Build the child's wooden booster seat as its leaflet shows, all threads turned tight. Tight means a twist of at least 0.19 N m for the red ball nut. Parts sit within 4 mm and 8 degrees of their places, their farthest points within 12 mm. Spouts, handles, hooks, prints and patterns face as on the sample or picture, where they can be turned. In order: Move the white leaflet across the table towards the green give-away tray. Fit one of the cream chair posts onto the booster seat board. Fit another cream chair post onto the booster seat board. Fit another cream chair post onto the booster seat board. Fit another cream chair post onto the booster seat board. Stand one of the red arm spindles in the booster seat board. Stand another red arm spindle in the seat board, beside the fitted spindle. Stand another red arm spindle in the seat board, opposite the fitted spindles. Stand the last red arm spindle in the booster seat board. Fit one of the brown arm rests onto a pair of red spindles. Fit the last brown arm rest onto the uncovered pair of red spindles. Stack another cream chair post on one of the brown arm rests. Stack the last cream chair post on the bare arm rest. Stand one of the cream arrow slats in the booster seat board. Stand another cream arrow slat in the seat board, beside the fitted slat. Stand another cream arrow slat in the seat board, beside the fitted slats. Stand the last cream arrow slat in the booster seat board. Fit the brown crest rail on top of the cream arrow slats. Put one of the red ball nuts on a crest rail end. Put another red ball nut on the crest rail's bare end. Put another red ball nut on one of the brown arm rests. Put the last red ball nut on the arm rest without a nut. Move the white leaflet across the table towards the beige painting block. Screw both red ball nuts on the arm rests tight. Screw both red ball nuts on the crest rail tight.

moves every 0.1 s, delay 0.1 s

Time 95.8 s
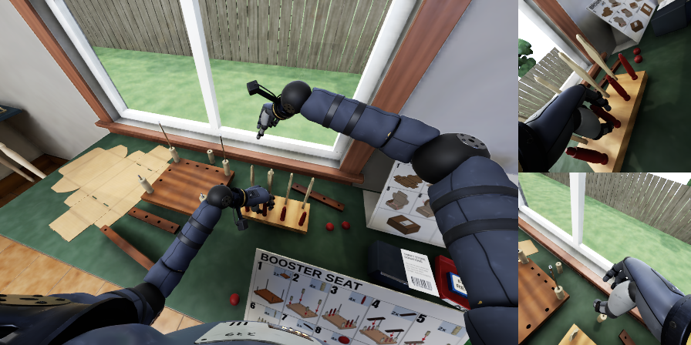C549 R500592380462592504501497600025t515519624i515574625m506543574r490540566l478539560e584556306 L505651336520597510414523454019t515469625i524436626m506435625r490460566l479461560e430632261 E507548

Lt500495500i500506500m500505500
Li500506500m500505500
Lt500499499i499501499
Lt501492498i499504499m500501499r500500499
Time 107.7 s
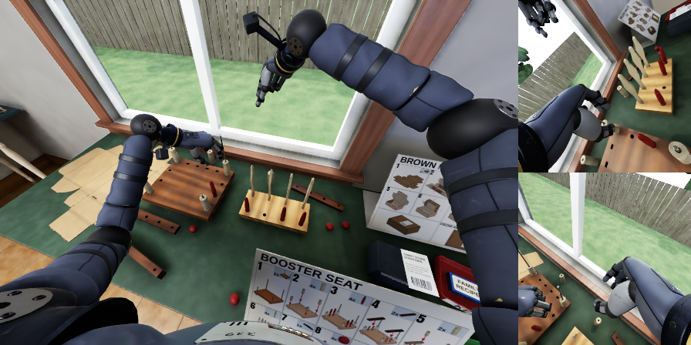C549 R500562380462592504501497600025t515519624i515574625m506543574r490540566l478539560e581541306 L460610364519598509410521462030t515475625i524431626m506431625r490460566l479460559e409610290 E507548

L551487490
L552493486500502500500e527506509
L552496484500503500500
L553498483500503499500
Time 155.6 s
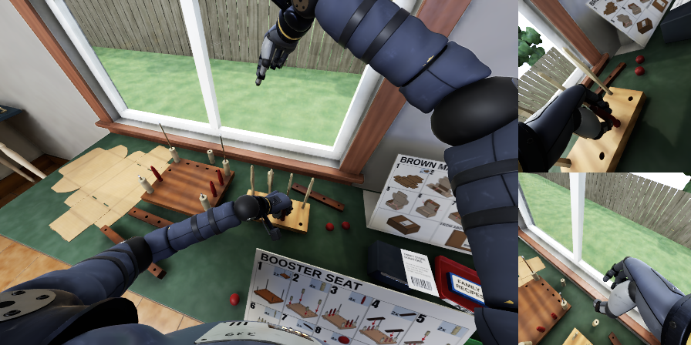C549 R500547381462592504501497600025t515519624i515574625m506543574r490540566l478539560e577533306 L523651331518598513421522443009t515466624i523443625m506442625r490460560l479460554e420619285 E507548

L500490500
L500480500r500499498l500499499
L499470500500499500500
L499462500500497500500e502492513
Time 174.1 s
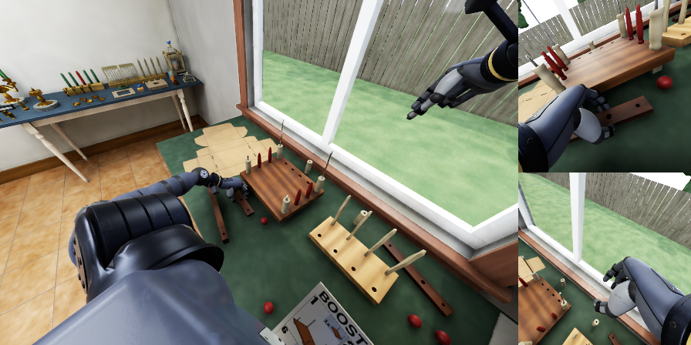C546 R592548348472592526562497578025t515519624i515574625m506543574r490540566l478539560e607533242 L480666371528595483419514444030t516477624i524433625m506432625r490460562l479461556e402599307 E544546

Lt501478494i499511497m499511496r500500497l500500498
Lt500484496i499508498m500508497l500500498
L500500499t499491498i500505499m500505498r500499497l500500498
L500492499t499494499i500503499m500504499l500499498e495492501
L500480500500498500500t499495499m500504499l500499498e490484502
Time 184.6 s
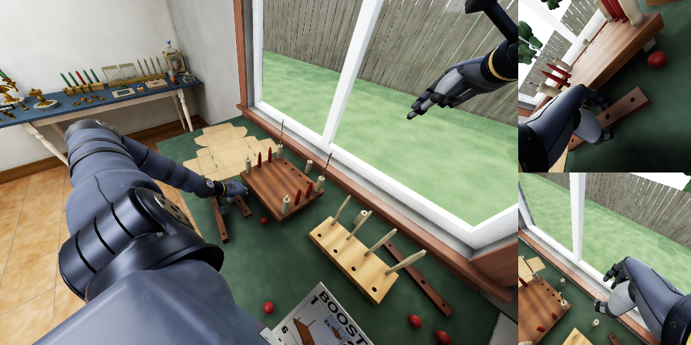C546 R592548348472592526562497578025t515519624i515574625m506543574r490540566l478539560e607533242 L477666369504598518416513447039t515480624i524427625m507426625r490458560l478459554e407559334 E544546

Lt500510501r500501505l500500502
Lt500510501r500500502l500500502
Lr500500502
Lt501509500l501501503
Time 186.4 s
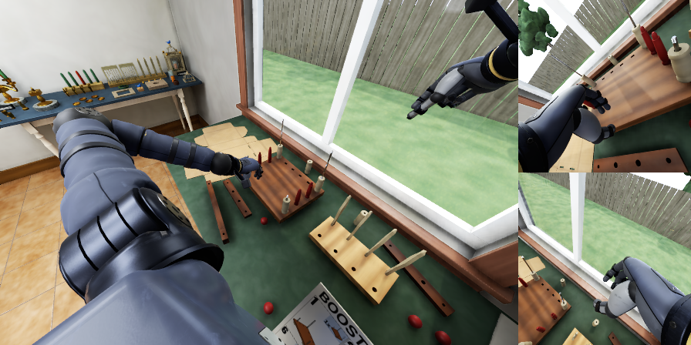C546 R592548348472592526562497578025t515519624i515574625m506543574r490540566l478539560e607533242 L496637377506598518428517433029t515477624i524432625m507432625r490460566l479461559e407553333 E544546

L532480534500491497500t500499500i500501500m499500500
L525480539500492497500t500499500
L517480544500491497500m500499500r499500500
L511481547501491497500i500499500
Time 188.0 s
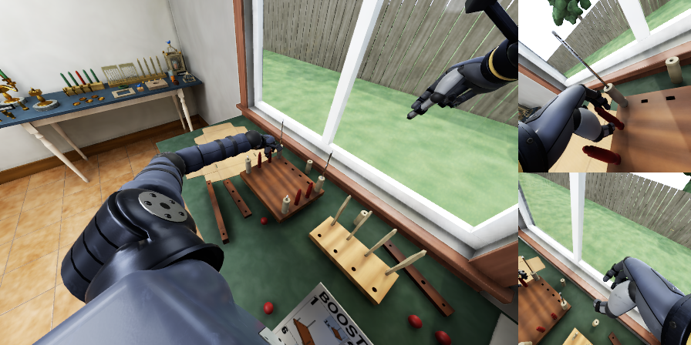C546 R592548348472592526562497578025t515519624i515574625m506543574r490540566l478539560e607533242 L514641422510597520457523413027t516474625i524432625m506433625r490460566l478461559e434589342 E544546

Lt499498500i500501500m500502500
L500499500500499500500t499495500i500505500m500505500
Lt500495500
Lt500495500i500505500m500505500
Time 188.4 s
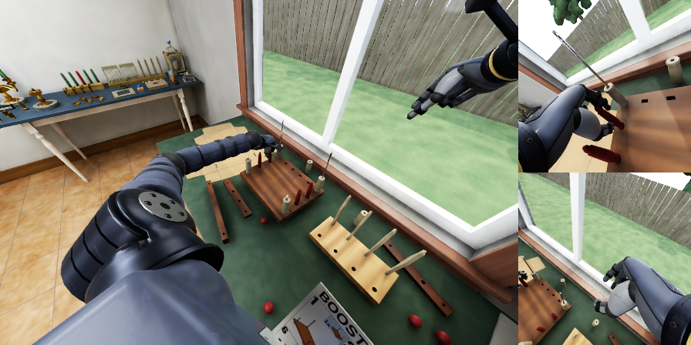C546 R592548348472592526562497578025t515519624i515574625m506543574r490540566l478539560e607533242 L514640422510597521458523412021t515471625i524435625m506436625r490460566l478461559e434589342 E544546

Lt500495500i500505500m500505500
Lt500495500i500505500m500505500
Lt500499500i500505500m500505500
Lt500498500i500502500m500501500
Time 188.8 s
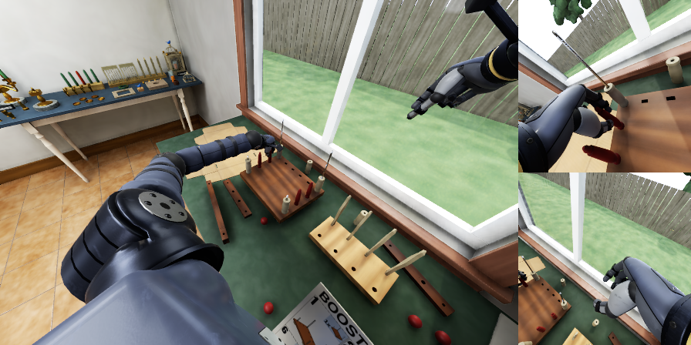C546 R592548348472592526562497578025t515519624i515574625m506543574r490540566l478539560e607533242 L514640422510597521458523412011t515468625i524441626m507442626r490460566l478461559e434590342 E544546

Lt501493498i499503499m500503499r500500499
Lt501486496i499504498m499504497r500500497l501499498
Lt502483494i499506497m499506496
Lr500500497l501499497
Lt501485495i498508497m500506498r500500497
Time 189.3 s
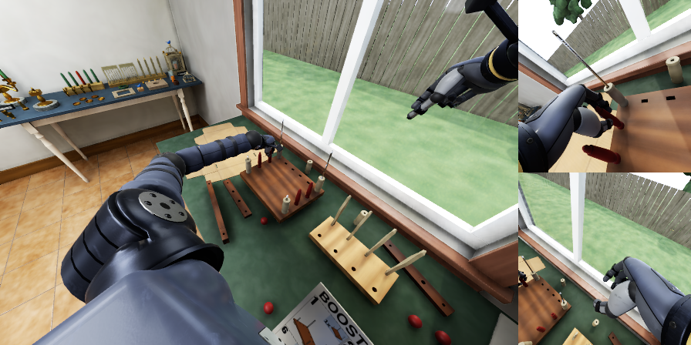C546 R592548348472592526562497578025t515519624i515574625m506543574r490540566l478539560e607533242 L514641422510597520458523412008t515465624i524441625m506443624r490460563l479461557e434590342 E544546

Ll500500498
Lr500500497l500500498
hold
Li498509497m500505498r500499497l500499498
hold
Lr500499498l500499498
L501499500
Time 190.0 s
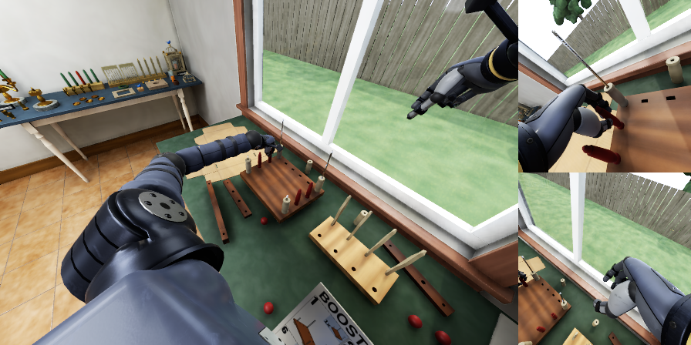C546 R592548348472592526562497578025t515519624i515574625m506543574r490540566l478539560e607533242 L514640422510597520458523412008t515465624i524440625m506443625r490459558l478459553e434590342 E544546

Lr500499498l500499498
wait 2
L499499499r500498499
L499499498
hold
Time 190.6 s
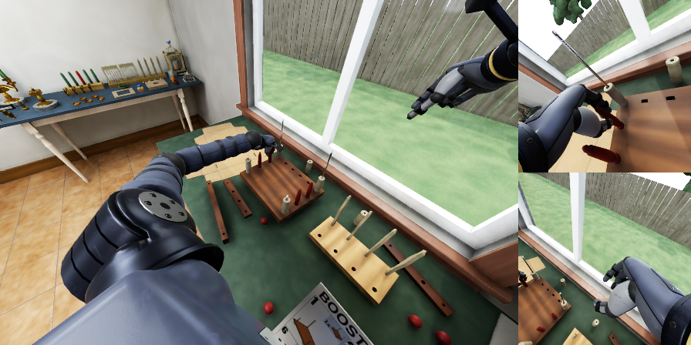C546 R592548348472592526562497578025t515519624i515574625m506543574r490540566l478539560e607533242 L514640421510597520458523412008t515464624i524440625m506443625r490457556l478458551e434589342 E544546

hold
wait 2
L499499499
hold
hold
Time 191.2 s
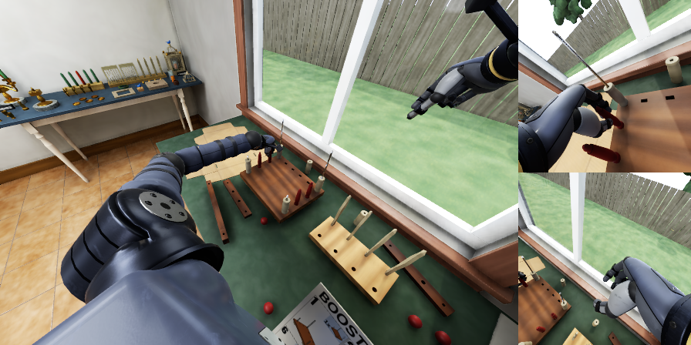C546 R592548348472592526562497578025t515519624i515574625m506543574r490540566l478539560e607533242 L513640421510597521458523412008t515464624i524440625m506443625r490457556l478458551e434589342 E544546

hold
L500499498
L499499497
hold
L500499498
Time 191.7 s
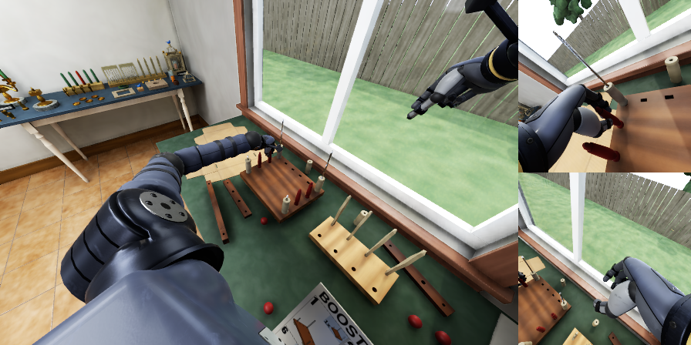C546 R592548348472592526562497578025t515519624i515574625m506543574r490540566l478539560e607533242 L513640420510597521458523412008t515464624i524440625m506443625r490457556l478458551e433589342 E544546

Lt500486495
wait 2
L501499500
L502499500
hold
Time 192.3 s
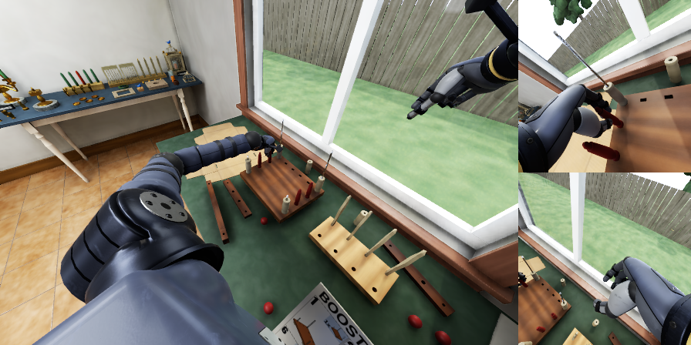C546 R592548348472592526562497578025t515519624i515574625m506543574r490540566l478539560e607533242 L514640420510597521458523412007t514464624i524441625m506443625r490457556l478458551e434589342 E544546

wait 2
L500500499
L499501499t501490497i499507498m500503499
Lt500497499i500502499m500501499
Lt500501500i500499500m500499500
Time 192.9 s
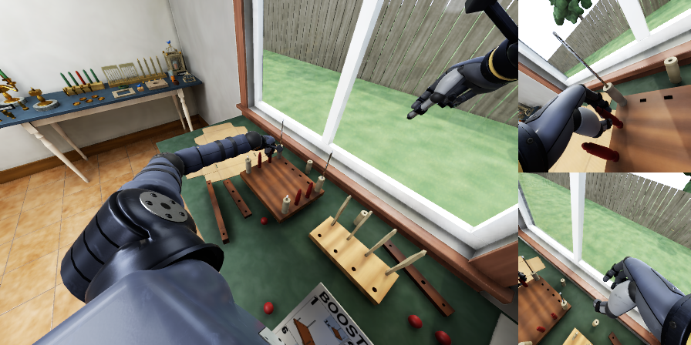C546 R592548348472592526562497578025t515519624i515574625m506543574r490540566l478539560e607533242 L514640420510597521458523412008t514464624i524440625m506443625r490457556l478458551e433589342 E544546

Lt500502500i500498500m500498500
L500501499t500504500i499497500m500497500
Lt500505500i499496500m500496500
Lt500507500i499493500m500491500r500502504l501502504
Li500494500m500491500l500501503
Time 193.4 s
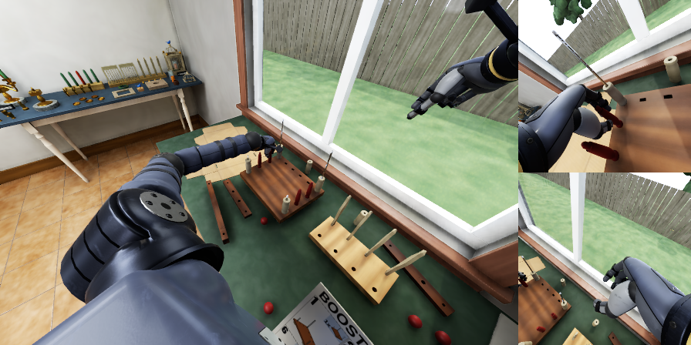C546 R592548348472592526562497578025t515519624i515574625m506543574r490540566l478539560e607533242 L514641420510597521458523412015t514468624i523436625m506439625r490457556l478458551e433590341 E544546

Lt501504500i500498500m500495500r500502507l501502506
Lr500501504l500500503
Lr500500504l500500503
Lr500500502l500500502
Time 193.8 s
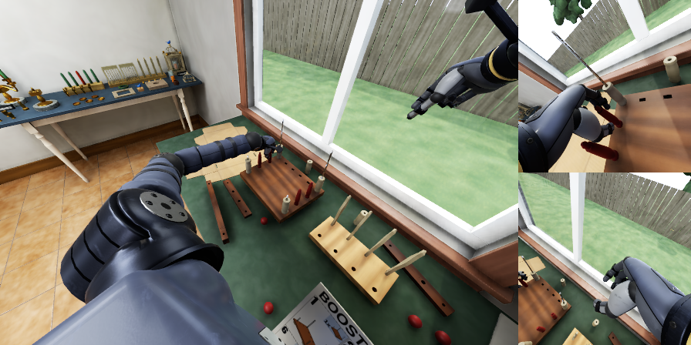C546 R592548348472592526562497578025t515519624i515574625m506543574r490540566l478539560e607533242 L514641420510597521458523412027t515473624i523432625m506432625r490459562l478460556e433590342 E544546

Lr500500502
Lr500500502
Ll501500501
L500498500r500501501
L499490498
L498479496t500505500i501495500m500496500
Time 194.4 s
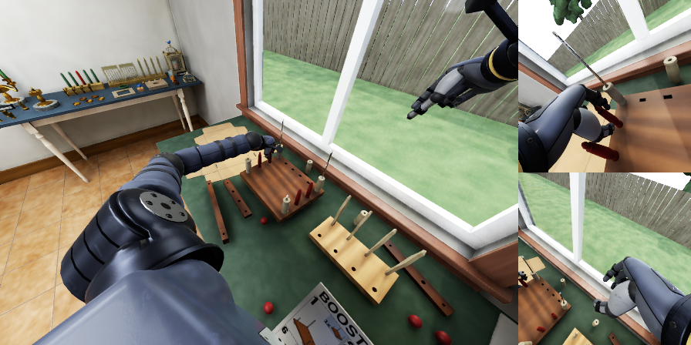C546 R592548348472592526562497578025t515519624i515574625m506543574r490540566l478539560e607533242 L514640420510597520458523412027t515474624i523432625m506432625r490460566l479460559e433589342 E544546

L497466494500502501500t500511500i501489500m500489500
L497459491500504503500
L497468479501506505500i500494500e484477501
L496484466501508506500m500498500
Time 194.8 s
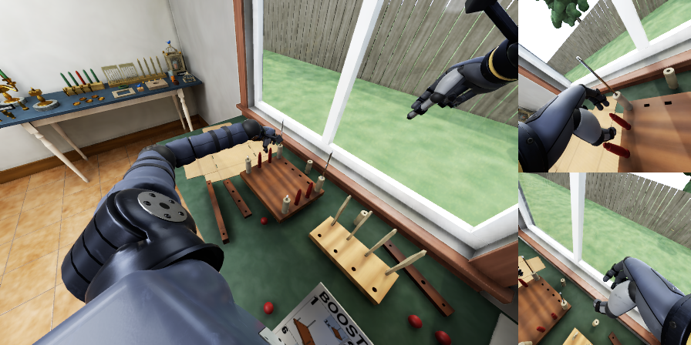C546 R592548348472592526562497578025t515519624i515574625m506543574r490540566l478539560e607533242 L512625416508597521454522414046t515483624i524422626m506422625r490460566l479460559e429583343 E544546

L494501456500509507500
L492513451500509506500
L488518451500509506500
L483519453500509507500
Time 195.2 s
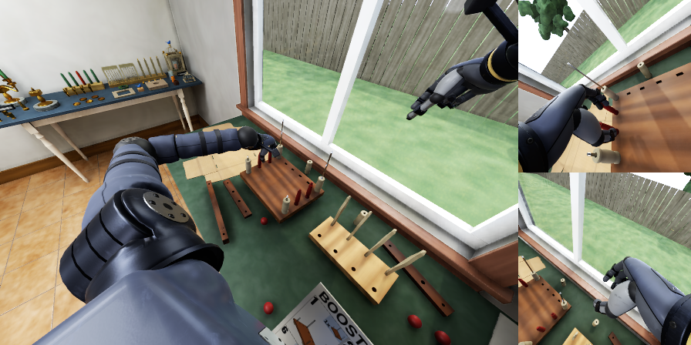C546 R592548348472592526562497578025t515519624i515574625m506543574r490540566l478539560e607534242 L509627397502598522441519422048t515485624i524422626m506421625r490460566l479460559e419575340 E544546

L475519458500509507500
L468519464500509506500
L461518470500509506500
L456518475500509507500
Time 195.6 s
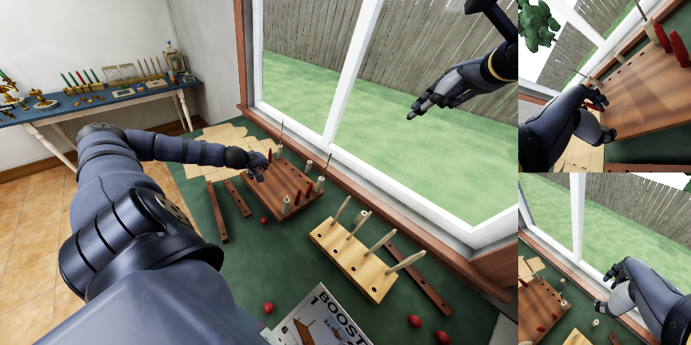C546 R592548348472592526562497578025t515519624i515574625m506543574r490540566l478539560e607534242 L494636378494597523428512432048t515485624i524422626m506421625r490460566l479460559e408557335 E544546

L454519479500508507500
L457522482500508506500
L472531489500508505500
L486539497500506505500
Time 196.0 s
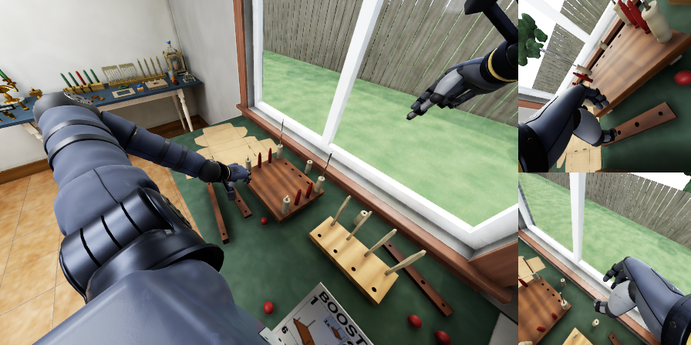C546 R592548348472592526562497578025t515519624i515574625m506543574r490540566l478539560e607534242 L477645371489596525420506441048t515485624i524422626m506421625r490460566l479460559e406544332 E544546

L494535501500504503500
L497524503
L499511502500500501500
hold
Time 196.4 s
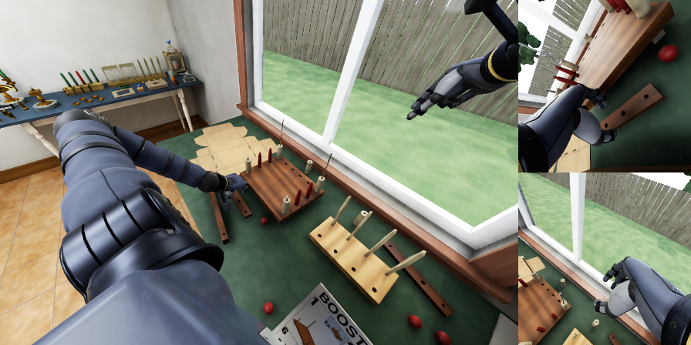C546 R592548348472592526562497578025t515519624i515574625m506543574r490540566l478539560e607534242 L475658371486596526417503445048t515485624i524422626m506421625r490460566l479460559e407554333 E544546

hold
hold
hold
hold
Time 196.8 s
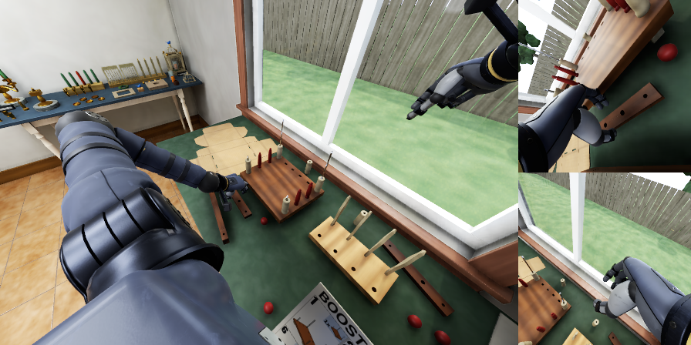C546 R592548348472592526562497578025t515519624i515574625m506543574r490540566l478539560e607534242 L475658372486596525417502445048t515485624i524422626m506421625r490460566l479460559e406554333 E544546

L501500501
hold
hold
hold
L499505502
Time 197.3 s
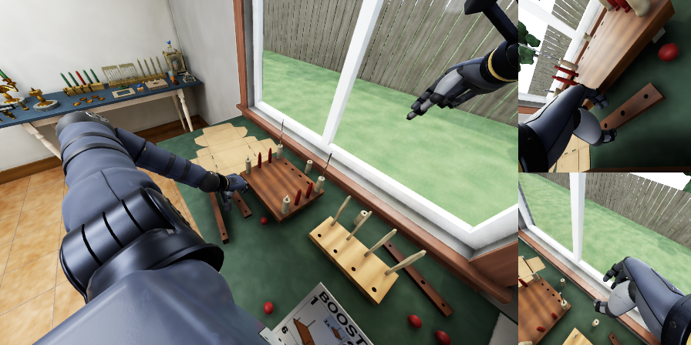C546 R592548348472592526562497578025t515519624i515574625m506543574r490540566l478539560e607534242 L475658372486596526417502445048t515485624i524422626m506421625r490460566l479460559e406555334 E544546

L498511503
L498515504
L498516505
L498514504
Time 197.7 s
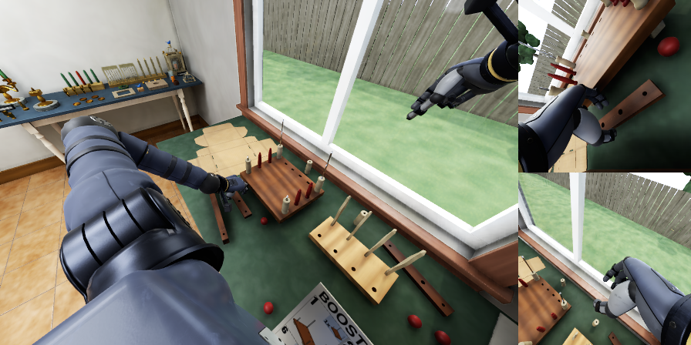C546 R592548348472592526562497578025t515519624i515574625m506543574r490540566l478539560e607534242 L474662373486596526417503445048t515485624i524422626m506421625r490460566l479460559e407558334 E544546

L498510503
L499506501
hold
hold
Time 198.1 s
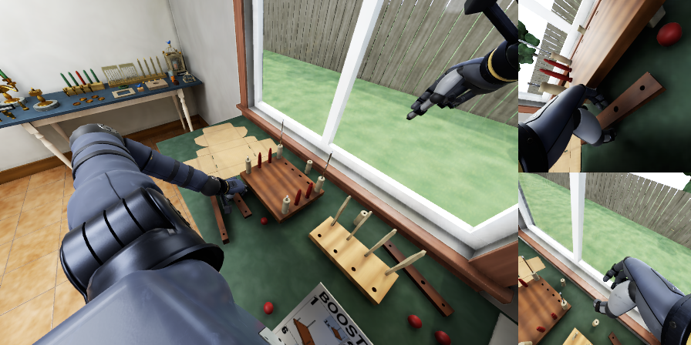C546 R592548348472592526562497578025t515519624i515574625m506543574r490540566l478539560e607534242 L474667375486596526417503445048t515485624i524422625m506421625r490460566l479460559e407562334 E544546

Lt500495500i500504500m500504500
Li500505500m500510500
Lt500495500i500505500m500504500
L500500500500500500500t500496500i500505500m500504500
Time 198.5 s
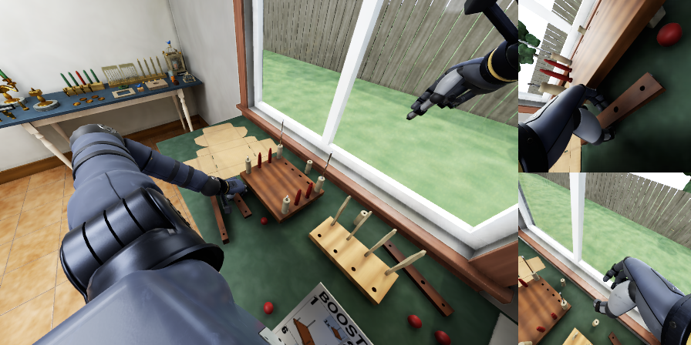C546 R592548348472592526562497578025t515519624i515574625m506543574r490540566l478539560e607534242 L474667375486596526417503445039t515480624i524425626m506428625r490460566l479460559e407562334 E544546

Lt500497500i500505500m500503500
Lt500497500i500505500
Lt500495499i500504499
Lt502478494i499510497m500509496r500499498l500500499
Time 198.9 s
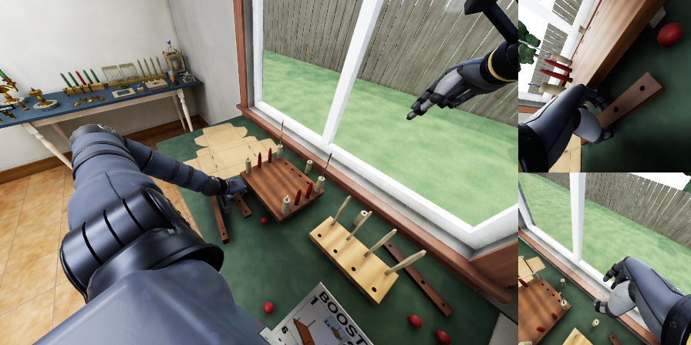C546 R592548348472592526562497578025t515519624i515574625m506543574r490540566l478539560e607534242 L474667375486596526417503445034t515478624i524430625m506429625r490460566l479460559e407562334 E544546

Lt503466488i498515496m500516494r500500497l500500497
Lt502475493i499510498m500512496
Li499511498m499513496r500500497
L500500500t501479494i499510498m499512496r500500497l501499498
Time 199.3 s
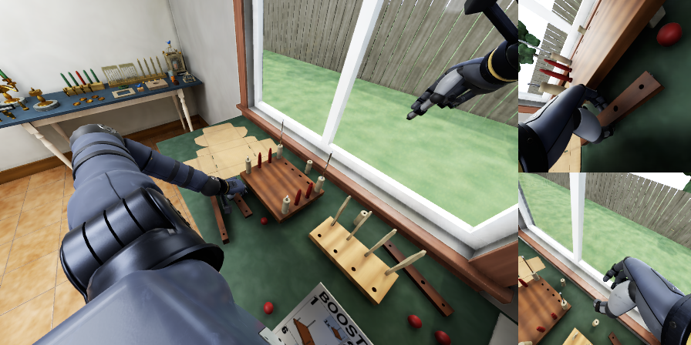C546 R592548348472592526562497578025t515519624i515574625m506543574r490540566l478539560e607534242 L474667375486596526417503445030t516475624i523431625m506430625r490460562l479460556e407562334 E544546

Lt501482495i499509498m499510497l501499498
L500499500t500487497i500506499m500507498r500500497l500499498
L500491500t500489498i500505499m500506498l500500498
L500480500500499500500t500491498i500504499r500499497l500500498
L500468500500494500500t500492498m500505498l500499498
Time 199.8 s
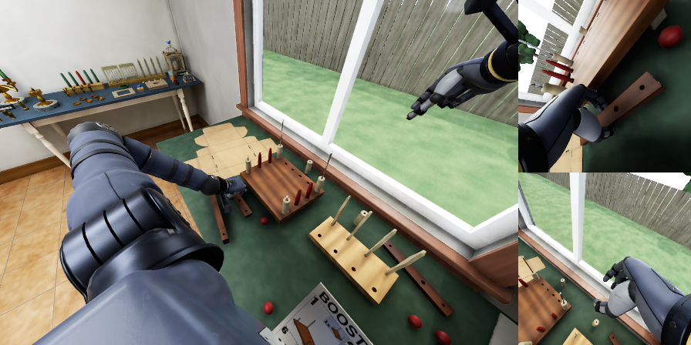C546 R592548348472592526562497578025t515519624i515574625m506543574r490540566l478539560e607534242 L474663375486596526417503444031t515477624i524431625m506430625r491460559l479459553e407559333 E544546

L501460500500489500500t500491498i499503499l500499498
L501457500500486500500t500488497i499504499m500506498r499499499
L501458500500483500500t501482496i499507499m500509498
L502459502500482500500t502478494i499509498m500511497r499499499
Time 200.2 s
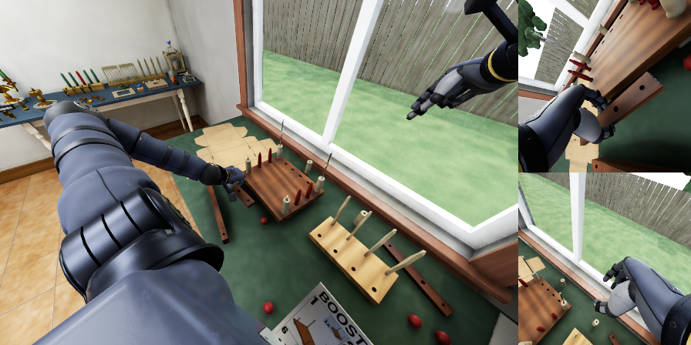C546 R592548348472592526562497578025t515519624i515574625m506543574r490540566l478539560e607534242 L474647375482596523428503431031t515477624i523431625m506430625r490459557l478458551e406549333 E544546

L504460502500482500500t502477494i499510498m500512496r500499499
L508462503500483500500t501480495m499511496
L512465504500483501500t501482495i499508498m499510496r500499499
L516469506500482501500t501485496i500507498m499508497
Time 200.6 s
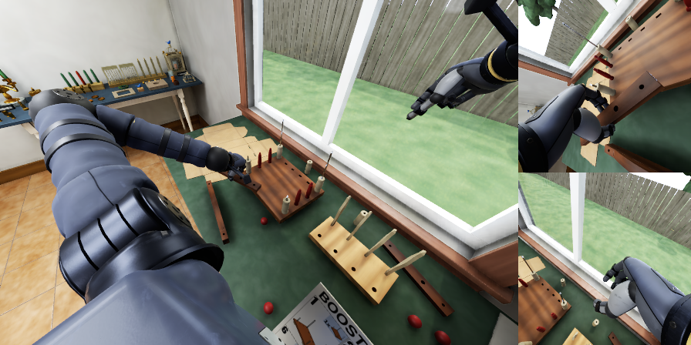C546 R592548348472592526562497578025t515519624i515574625m506543574r490540566l478539560e607534242 L476629376477596517449503414030t515476624i523431625m506430625r490458556l478458551e406543332 E544546

R500500500 L520472508500482500500t500487497i500506499m500507498
L525474510500482500500t500488497i500505499
L529476511500482500500e534567519
L530478513500482501500e547559521
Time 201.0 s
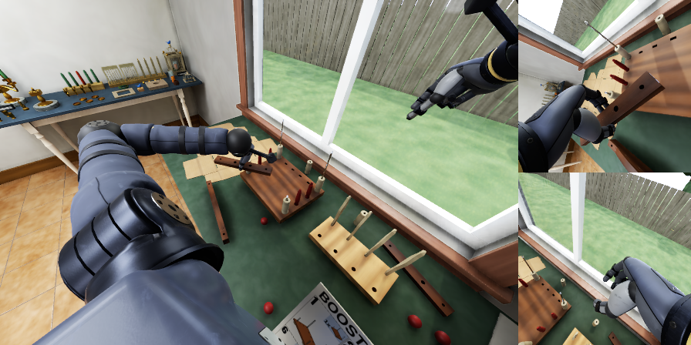C546 R591548348472592526562497578025t515519624i515574625m506543574r490540566l478539560e607534242 L486617379474596510475503403031t515476624i524430625m506430625r490457556l478458551e410562336 E544546

L531479515500482501500
L529480517500482501500
L525481520500483501500t500487497m500508497e548508518
L520481522500484500500i499506499e536479520
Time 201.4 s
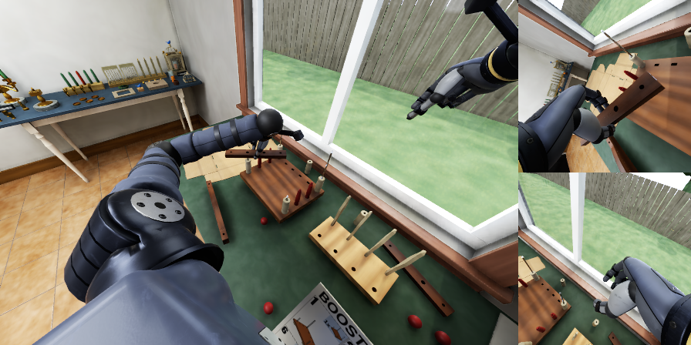C546 R591548348472592526562497578025t515519624i515574625m506543574r490540566l478539560e607533242 L499608385472596501502502400031t515476624i524430625m506430625r490457556l478458551e433582345 E544546

L515481524501484500500t500486497e527463519
L510480529501483500500e526461516
L508479533500482500500e528466512
L506478535500482500500e531471509
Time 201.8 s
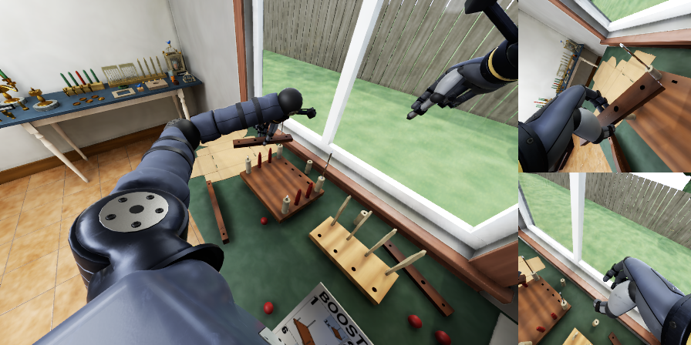C546 R592548348472592526562497578025t515519624i515574625m506543574r490540566l478539560e607533242 L505600397472596494528502404031t515476624i523431625m506430625r490457556l478458551e448569353 E544546

L505479536501483500500e533478506
L503482535501484499500e535485504
L502486533501485499500t501487497i500505499m499507498e534488501
L501498523501489500500
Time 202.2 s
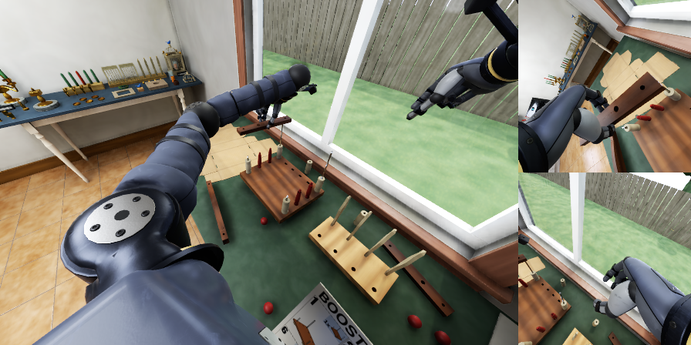C546 R591548348472592526562497578025t515519624i515574625m506543574r490540566l478539560e607534242 L507591412475596486552501414031t515476624i523431625m506430625r490457556l478458551e462560356 E544546

L501509511501495501500
L500510504
L500505500
hold
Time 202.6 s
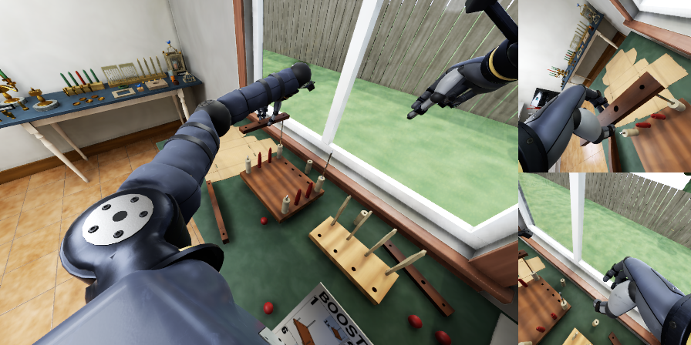C546 R591548348472592526562497578025t515519624i515574625m506543574r490540566l478539560e607533242 L508593417475596485558502418031t515476624i524431625m506430625r490457556l478458551e470558355 E544546

hold
hold
hold
L500500500500499499500
hold
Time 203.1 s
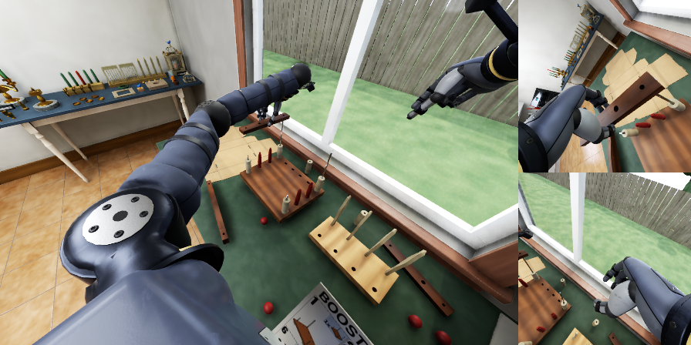C546 R591548348472592526562497578025t515519624i515574625m506543574r490540566l478539560e607533242 L508594417476596485558502419031t515476624i524431625m506430625r490457556l478458551e470559355 E544546

L500499499500500500500
hold
hold
L500500500501500500500
L500499500501501500500
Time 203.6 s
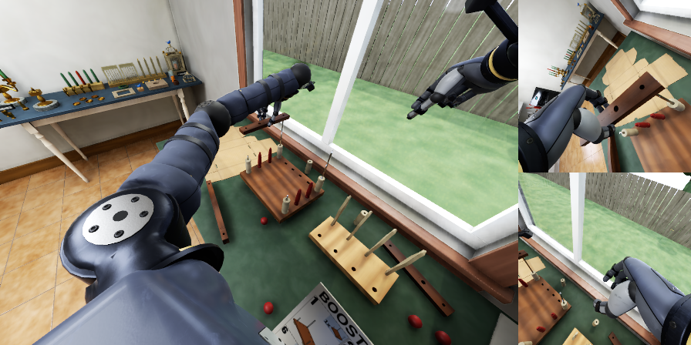C546 R591548348472592526562497578025t515519624i515574625m506543574r490540566l478539560e607533242 L508593417476596485558502419031t515476624i524431625m506430625r490457556l478458551e470559355 E544546

L500499500501501500500
Lt500488498
hold
hold
